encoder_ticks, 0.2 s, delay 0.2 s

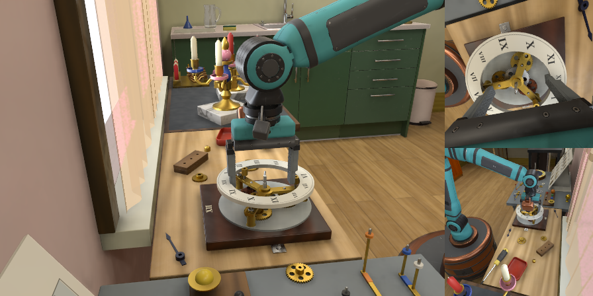R joints -24 6 105 0 68 94, 643 265 78, -1 0 -100, 94 35 -1, 105. Camera 548 897 417, 24 -89 -39, -97 -25 -3
1771,2122,3246,2052,2826,3112,105

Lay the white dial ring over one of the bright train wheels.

1768,2115,3235,2046,2838,3117,108
